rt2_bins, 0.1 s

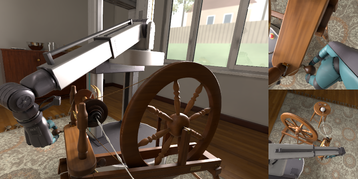R 151 -550 569, -67 60 -44, 45 -15 -88, 4, tips 14 28 122, 20 61 122, 7 33 70, -8 29 64, -17 31 56. Camera 717 -724 887, -66 71 -23, 72 69 7

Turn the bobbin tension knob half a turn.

0 128 128 128 128 128 128 244 129 127 128 129 129 128 128 128 128 127 129 128 127 128 127
